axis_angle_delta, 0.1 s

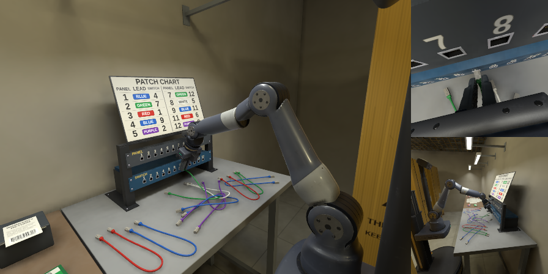R 682 -13 944, 49 -1 -87, 2 -100 2, 10. Base. Camera -25 585 1298, 66 -71 -22, -74 -68 -3

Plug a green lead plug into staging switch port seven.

position: 0.3 0.1 0.1; rotation: -0.13 0.70 -0.70 2.9; gripper: 0.0
base: 0.0 0.0 0.0
